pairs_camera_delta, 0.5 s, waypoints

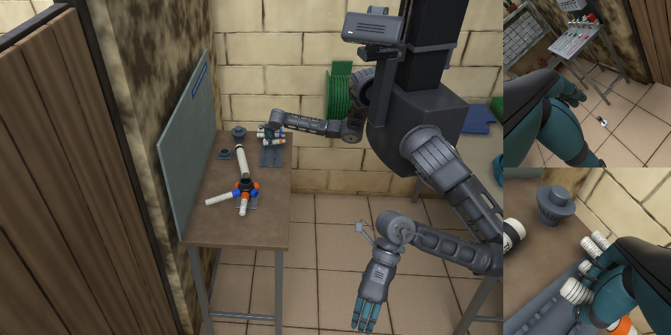R 93 -136 2036, 5 80 59, -21 -57 79, 21, tips 16 29 124, 21 65 126, 3 64 125, -13 63 122. L 280 348 972, -1 79 61, 45 -54 71, 96, tips 15 12 123, 21 -106 124, 4 -106 125, -13 -107 122. Base. Camera 2054, -4 -78 -62

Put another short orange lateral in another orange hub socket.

R: position x=+6 y=+16 z=-50 rotation rx=-4.6 ry=-26.2 rz=-22.7 grip=-15 thumb thumb_x=-1 thumb_y=+17 thumb_z=-5 index index_x=+0 index_y=-10 index_z=-3 middle middle_x=+0 middle_y=-4 middle_z=-2 ring ring_x=+0 ring_y=-3 ring_z=-1 | L: position x=+0 y=+0 z=+0 | base forward=+0 left=+0 turn_left=+0.0
